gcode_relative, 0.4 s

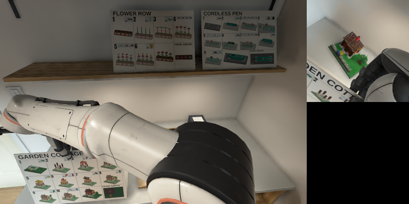R 431 457 314, -14 0 -99, 99 2 -14, 0, tips 21 56 176, 34 74 178, 9 73 178, -15 60 80, -31 60 72. Base. Camera 30 151 803, 84 -7 -54, -9 -100 0

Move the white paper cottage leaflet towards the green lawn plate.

G91 G1 X-0.1 Y0.1 Z-12.9 A0.0 B0.0 C0.0 S0.2
